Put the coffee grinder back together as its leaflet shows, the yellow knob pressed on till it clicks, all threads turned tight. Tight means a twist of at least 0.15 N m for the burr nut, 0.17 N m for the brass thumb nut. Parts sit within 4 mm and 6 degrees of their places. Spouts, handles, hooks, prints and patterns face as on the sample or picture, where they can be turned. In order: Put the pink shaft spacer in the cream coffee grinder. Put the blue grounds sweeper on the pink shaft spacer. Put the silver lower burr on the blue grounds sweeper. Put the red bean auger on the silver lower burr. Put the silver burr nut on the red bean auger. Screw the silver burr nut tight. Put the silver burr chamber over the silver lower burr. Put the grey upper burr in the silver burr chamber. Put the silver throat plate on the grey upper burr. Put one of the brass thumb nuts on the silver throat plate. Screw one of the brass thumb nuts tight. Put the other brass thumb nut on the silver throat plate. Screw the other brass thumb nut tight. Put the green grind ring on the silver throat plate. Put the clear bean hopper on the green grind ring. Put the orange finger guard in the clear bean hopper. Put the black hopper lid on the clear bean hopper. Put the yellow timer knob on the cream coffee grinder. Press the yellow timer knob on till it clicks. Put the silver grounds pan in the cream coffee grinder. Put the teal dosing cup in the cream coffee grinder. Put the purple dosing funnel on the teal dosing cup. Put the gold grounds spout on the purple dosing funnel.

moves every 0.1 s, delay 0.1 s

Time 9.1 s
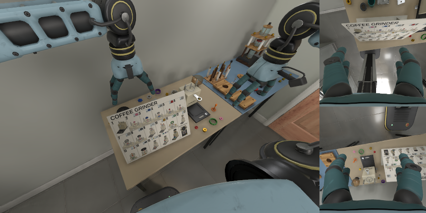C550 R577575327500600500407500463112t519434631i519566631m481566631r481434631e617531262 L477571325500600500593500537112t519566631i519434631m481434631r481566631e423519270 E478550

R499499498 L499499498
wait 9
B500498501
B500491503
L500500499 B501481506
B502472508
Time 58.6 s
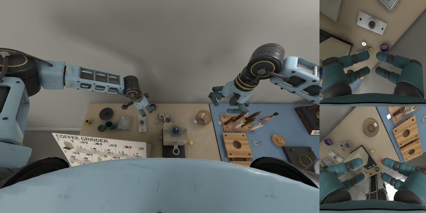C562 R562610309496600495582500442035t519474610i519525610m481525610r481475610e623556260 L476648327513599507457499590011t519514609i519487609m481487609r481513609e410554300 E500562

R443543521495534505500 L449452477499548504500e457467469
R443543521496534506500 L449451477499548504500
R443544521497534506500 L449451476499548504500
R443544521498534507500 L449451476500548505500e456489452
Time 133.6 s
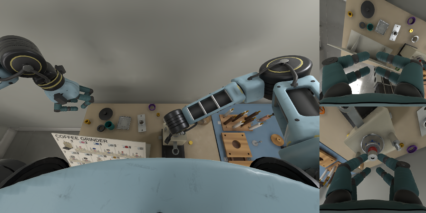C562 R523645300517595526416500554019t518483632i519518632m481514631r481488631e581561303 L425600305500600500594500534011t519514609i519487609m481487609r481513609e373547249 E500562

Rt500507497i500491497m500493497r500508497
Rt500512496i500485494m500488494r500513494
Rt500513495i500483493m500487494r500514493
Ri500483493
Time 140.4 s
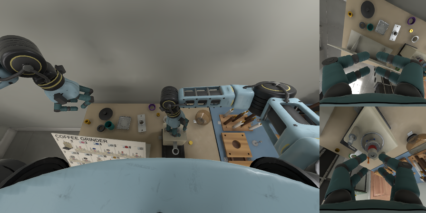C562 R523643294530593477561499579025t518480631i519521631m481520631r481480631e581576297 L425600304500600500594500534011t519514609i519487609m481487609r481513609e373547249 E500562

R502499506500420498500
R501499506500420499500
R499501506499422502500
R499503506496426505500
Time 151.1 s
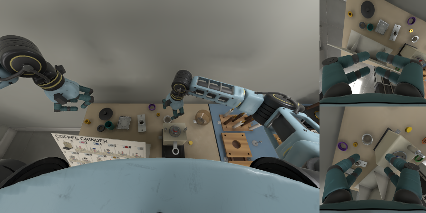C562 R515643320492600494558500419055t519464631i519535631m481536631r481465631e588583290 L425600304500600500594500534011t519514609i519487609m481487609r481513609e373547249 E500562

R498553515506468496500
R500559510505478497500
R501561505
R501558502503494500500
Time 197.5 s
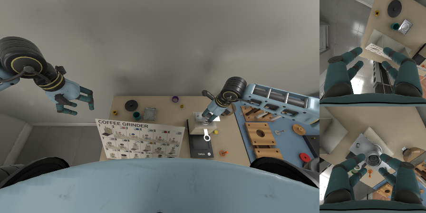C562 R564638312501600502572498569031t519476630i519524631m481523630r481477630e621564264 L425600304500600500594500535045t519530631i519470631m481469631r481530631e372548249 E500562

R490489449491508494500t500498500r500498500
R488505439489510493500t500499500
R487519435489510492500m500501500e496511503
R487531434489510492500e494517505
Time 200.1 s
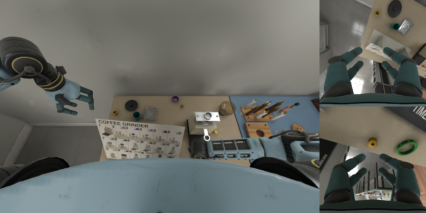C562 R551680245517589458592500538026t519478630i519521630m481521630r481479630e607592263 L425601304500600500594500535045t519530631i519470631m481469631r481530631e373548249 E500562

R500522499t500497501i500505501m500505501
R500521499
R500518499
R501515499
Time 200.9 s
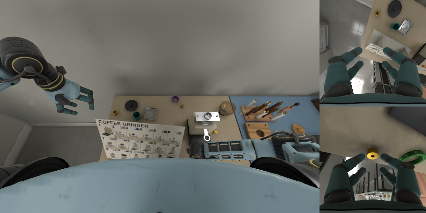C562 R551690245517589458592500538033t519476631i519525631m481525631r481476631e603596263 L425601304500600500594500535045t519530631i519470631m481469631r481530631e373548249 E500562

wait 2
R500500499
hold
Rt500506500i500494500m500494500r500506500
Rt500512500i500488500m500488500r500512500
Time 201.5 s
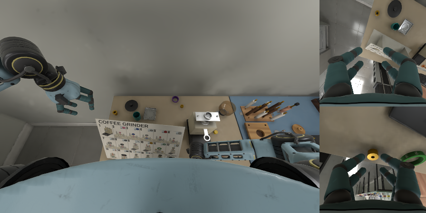C562 R551691245517589458592500538033t519476631i519524631m481524631r481476631e603596263 L425601304500600500594500535045t519530631i519470631m481469631r481530631e373548249 E500562

Rt500509500i500491500m500491500r500509500
Rt500503498i500495498m500494498r500505498
Rt500505497i500490496m500493497r500507497
Rt500508496i500486494m500491495r500509495
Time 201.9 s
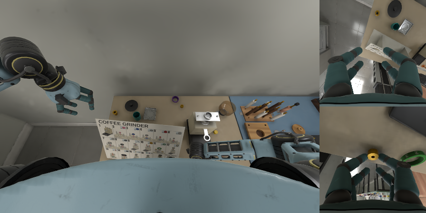C562 R551690245517589458592500538021t519482631i519519631m481514630r481486630e603596263 L425601304500600500594500535045t519530631i519470631m481469631r481530631e373548249 E500562

Ri500487495m500493497r500507497
Rt500509497i500486495m500494498r500506498
Rm500497499
R501498499r500502500
R501495499
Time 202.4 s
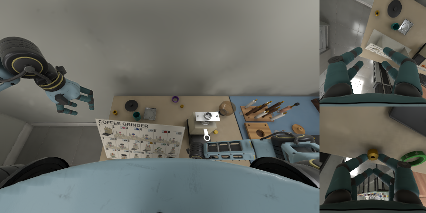C562 R551691245517589458592500538019t519483630i519518631m481507627r481493627e603596263 L425601304500600500594500535045t519530631i519470631m481469631r481530631e373548249 E500562

R501488500
R500479501500499500500
R500465503500498500500
R500452505500496500500
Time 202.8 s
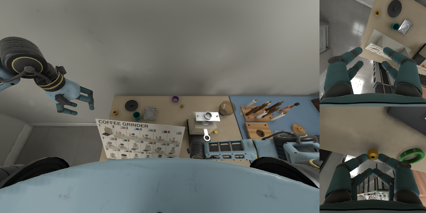C562 R551688245517589458592500538019t519483630i519518631m481507627r481493628e604595263 L425601304500600500594500535045t519530631i519470631m481469631r481530631e373548249 E500562

R501440508500494500500
R501432511500491500500
R501429517500488499500
R501428523500484499500
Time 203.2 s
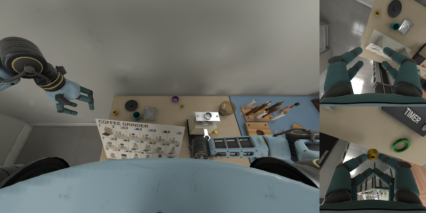C562 R551671247519589459590500543019t519483630i519518631m481507627r481493628e609588264 L425601304500600500594500535045t519530631i519470631m481469631r481530631e373548249 E500562

R502429529499480499500e502479523
R502432534499476499500e498479528
R502437541499472499500e493479533
R502444547499467499500e488474540
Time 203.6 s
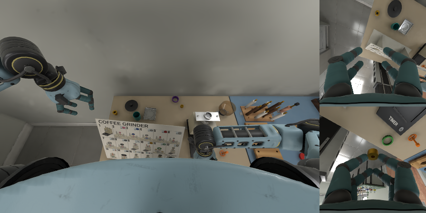C562 R551649256526590464581500559019t519483630i519518631m481507627r481493628e611581270 L425600304500600500594500535045t519530631i519470631m481469631r481530631e373548249 E500562

R503455554500462499500e483465546
R503466561500458499500e479457548
R503477568500454499500e478451545
R504485572500452499500e481457534
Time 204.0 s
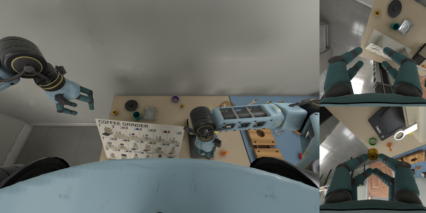C562 R552634272537590476554500584019t519483630i519518631m481507627r481493628e607572282 L425600304500600500594500535045t519530631i519470631m481469631r481530631e373548249 E500562

R504491574500450499500e485465524
R505494574500450499500
R504497569501453499500
R504498562501458499500
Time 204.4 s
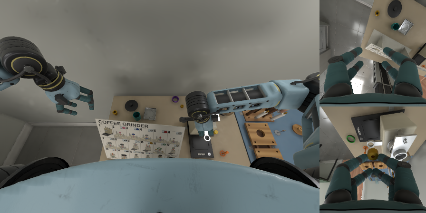C562 R554631295545589497505501600019t519483630i519518631m481507627r481493628e602560291 L425600304500600500594500535045t519530631i519470631m481469631r481530631e373548249 E500562

R503500548501467500500
R503500534501477500500
R502501519501486500500
hold
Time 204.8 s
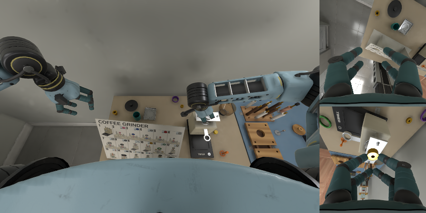C562 R554631312543589515467501594019t519483630i519518631m481507627r481493628e602556292 L425600304500600500594500535045t519530631i519470631m481469631r481530631e373548249 E500562

hold
hold
hold
hold
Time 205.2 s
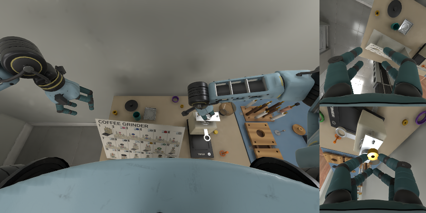C562 R555631315542589518461500592019t519483630i519518631m481507627r481493628e602555292 L425600304500600500594500535045t519530631i519470631m481469631r481530631e373548249 E500562

hold
R501501499499500502500
R502504500499501504500
R504509500498501506500
R505513501498501507500
R504515501498500506500
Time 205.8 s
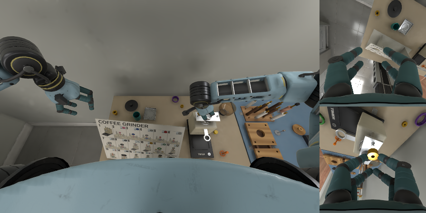C562 R555633315538591516462500593019t519483630i519518631m481507627r481493628e604556290 L425600304500600500594500535045t519530631i519470631m481469631r481530631e373548249 E500562

R503515500498500505500
R502512499
R501508499
hold
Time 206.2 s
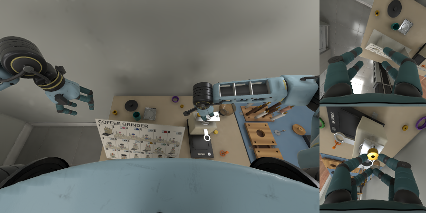C562 R556637315534593514462500593019t519483630i519518631m481507627r481493628e605557289 L425600304500600500594500535045t519530631i519470631m481469631r481530631e373548249 E500562

R500502499
hold
hold
hold
hold
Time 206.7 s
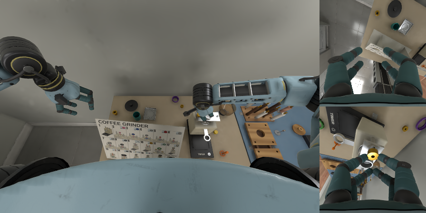C562 R556638315534593514462500593019t519483630i519518631m481507627r481493628e605557289 L425600304500600500594500535045t519530631i519470631m481469631r481530631e373548249 E500562

R501501499
R501502499t500508498i500485494r500502499
R500504499
R500505499
R500506499
R501506499
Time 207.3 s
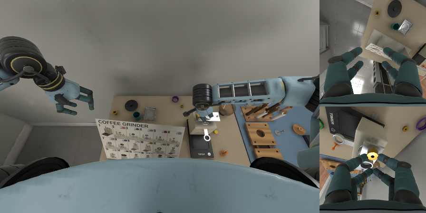C562 R556639315534593514462500593019t519482631i519518630m481507627r481493627e605558289 L425600304500600500594500535045t519530631i519470631m481469631r481530631e373548249 E500562

R501505499
R500504499
R500502499
hold
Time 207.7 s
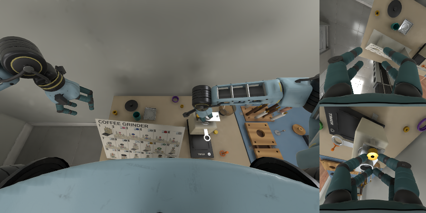C562 R556641315534593514462500593019t519482631i519518630m481507627r481493627e604559289 L425600304500600500594500535045t519530631i519470631m481469631r481530631e373548249 E500562

hold
R500500497500511499500t500510497i500484494m500496498r500504498
R500500496501525498500i500483494m500495498r500505498
R499500494500544495500
R499500493500560494500t500511496
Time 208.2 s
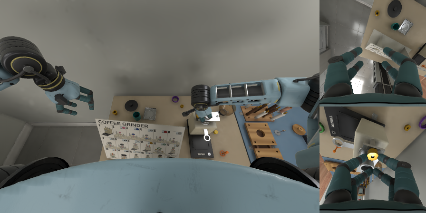C562 R556641315536593511470500596019t519483631i519518630m481507627r481494627e603559290 L425600304500600500594500535045t519530631i519470631m481469631r481530631e373548249 E500562

R498500492500570496500i500483493
R497500492501575501500
R497501491506576508500
R497502491511576512500
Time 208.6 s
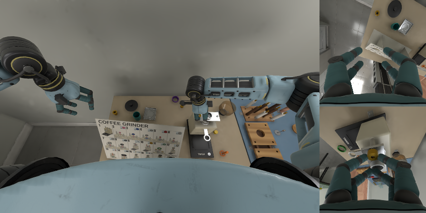C562 R555641312538591485536500593019t518483631i519518631m481506627r481494627e600564292 L425600304500600500594500535045t519530631i519470631m481469631r481530631e373548249 E500562

R496502492516576512500e533501467
R494503493517577510500e532498466
R492503495517577506500
R491503498516578503500
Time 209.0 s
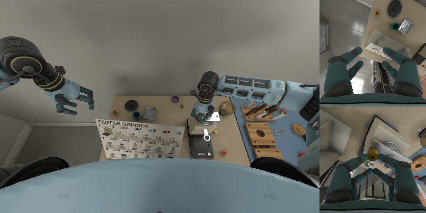C562 R553642310511597478592498539019t518483631i519518631m481506627r481494627e609565283 L425600304500600500594500535045t519530631i519470631m481469631r481530631e372548249 E500562

R490502500514578499500
R490502503511579498500
R491502505507579497500
R493501508504579498500
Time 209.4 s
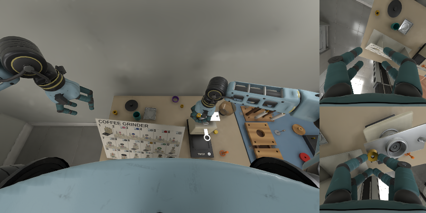C562 R550642310497600491591499459019t518483631i519518630m481506627r481494627e614565277 L425600304500600500594500535045t519530631i519470631m481469631r481530631e373548249 E500562

R495501510502579499500e498505500
R498500511501580500500
R500500511500580500500
R503500511500580500500
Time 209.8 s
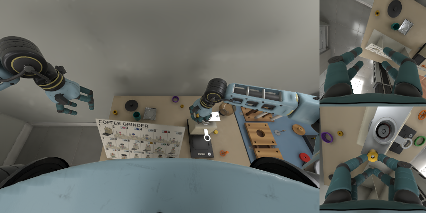C562 R547643313495600499520500402019t518483631i519518630m481506627r481494627e614568276 L425600304500600500594500535045t519530631i519470631m481469631r481530631e373548249 E500562

R505501511500580500500
R508501509500580500500
R510500507502579501500e502505494
R511500505503577503500e505501492
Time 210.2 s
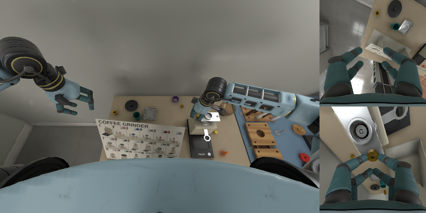C562 R548643316495600503449500414019t518483631i519518630m481506627r481494627e613570275 L425600304500600500594500535045t519530631i519470631m481469631r481530631e373548248 E500562

R511499503505567503500e506501490
R509499500506554503500e505501491
R507499499505536502500
hold
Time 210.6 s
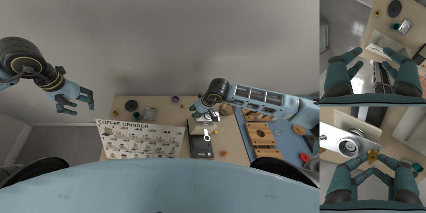C562 R550643318497599510404500470019t518483631i519518630m481506627r481494627e615570272 L425600304500600500594500535045t519530631i519470631m481469631r481530631e373548248 E500562

hold
hold
hold
Rt501510497i499483493
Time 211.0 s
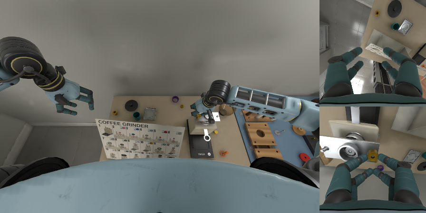C562 R551642318498599513401500487019t518483631i519518630m481506627r481494627e615570271 L425600304500600500594500535045t519530631i519470631m481469631r481530631e373548248 E500562

Rt500508498i499487496m500497499r500503499
Rt500503500i500495499m500499500r500501500
Rt500499500i500501500m500501500r500499500
Rt500497500i500503500m500503500r500497500
Rt500496500i500504500m500504500r500496500
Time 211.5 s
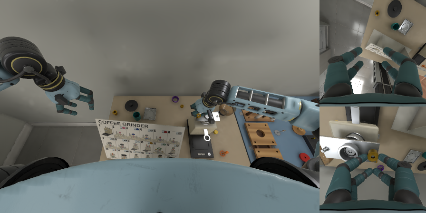C562 R551642318498599513401500488022t518482631i519520631m481508628r481493628e615570271 L425600304500600500594500535045t519530631i519470631m481469631r481530631e373548249 E500562

hold
Rt500499500i500501500
Ri500498500
hold
R500499499500499500500m500505501r500495501
R499497499500496500500i500500499m500507502r500492502
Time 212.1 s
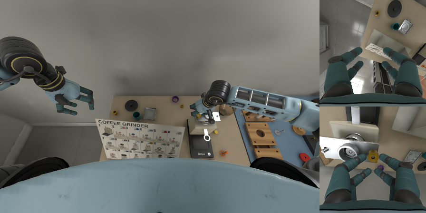C562 R551643318498599513401500487026t518479631i519521631m481511628r481489628e615570271 L425600304500600500594500535045t519530631i519470631m481469631r481530631e373548249 E500562

R497495498499482499500i500501500
R495493498498466499500
R493495496496448498500m500504501r500497501
R492497495495436497500t500499500r500497501
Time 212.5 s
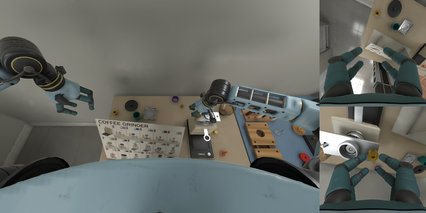C562 R550641318497599512404500473027t518479631i519521631m481517629r481482630e615570272 L425600304500600500594500535045t519530631i519470631m481469631r481530631e373548249 E500562

R492499493496428497500m500503501r500497501
R493500491497425497500m500502501
R495500489499423498500m500502501e497494508
R497500487500423499500e499491506
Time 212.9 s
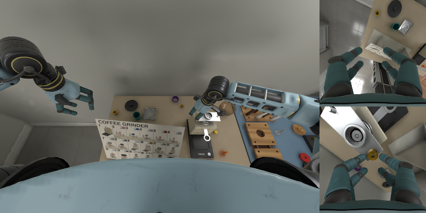C562 R548641316495600504444500417028t518478631i519522631m481520630r481479631e614569274 L425600304500600500594500535045t519530631i519470631m481469631r481530631e373548249 E500562

R499499487500423500500e500492504
R502499487500423500500r500499500e501493502
R504500489500423500500e501495501
R507500490500422500500e501494501
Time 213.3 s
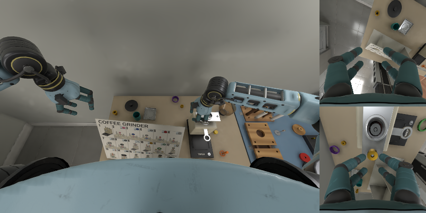C562 R547641313495600499522500403028t518478631i519522631m481522631r481479631e614567276 L425600304500600500594500535045t519530631i519470631m481469631r481530631e373548249 E500562

R509499492498423502500e501494501
R510499493495423503500e500494503
R511498496491424504500e495495509
R511498498488424503500
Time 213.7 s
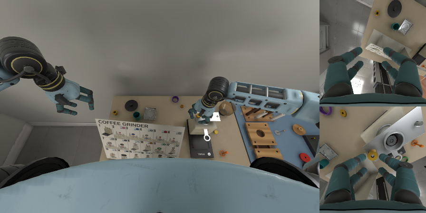C562 R549641310497600493587499450028t518478631i519522631m481522631r481478631e614565276 L425600304500600500594500535045t519530631i519470631m481469631r481530631e373548249 E500562

R510497501485424500500
R508496503483425497500
R506496505482426492500
R504496506482427488500
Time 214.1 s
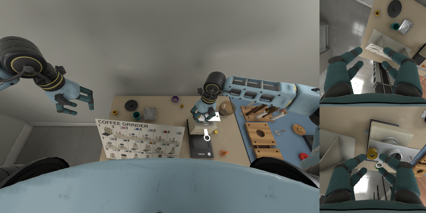C562 R553640310507598480596499528028t518478631i519522631m481522631r481478631e610564281 L425600304500600500594500535045t519530631i519470631m481469631r481530631e372548249 E500562

R503497507486426486500
R502497507490425487500e470493527
R501498506495424491500
R501499506498425495500
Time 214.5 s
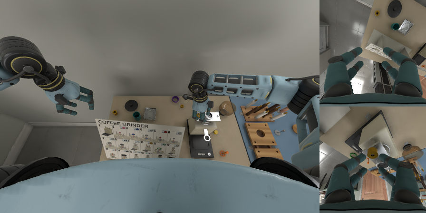C562 R555639312536591481548499588028t518478631i519522631m481522631r481478631e600564291 L425600304500600500594500535045t519530631i519470631m481469631r481530631e373548248 E500562

R501501505500427498500
R500503504500433500500
R500505503500450501500
R499506501500469501500
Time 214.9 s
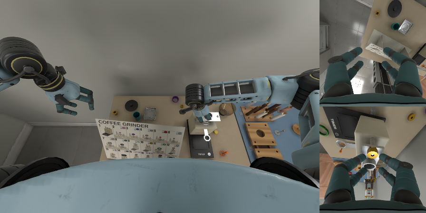C562 R555640315543590513472500596028t518478631i519522631m481522631r481478631e600560292 L425600304500600500594500535045t519530631i519470631m481469631r481530631e373548249 E500562

R499505500500484501500
hold
hold
R501500499
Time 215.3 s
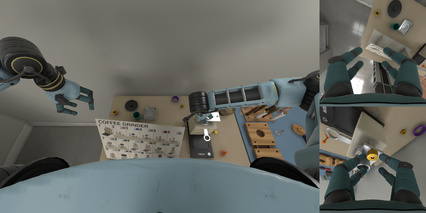C562 R555641316537590524447500585028t518478631i519522631m481522631r481478631e602559291 L425600304500600500594500535045t519530631i519470631m481469631r481530631e373548249 E500562

hold
hold
hold
Rt500506500i500494500m500495500r500505500
Ri500490500r500510500
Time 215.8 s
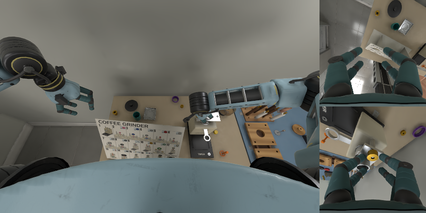C562 R555642316536590524446499584028t518478631i519522631m481522631r481478631e603559291 L425600304500600500594500535045t519530631i519470631m481469631r481530631e373548249 E500562

Rt500506500i500495500m500495500r500506500
Rt500500499i500501500m500495500r500504500
Rm500495500r500503500
Rt500505499i500493498m500497499r500503499
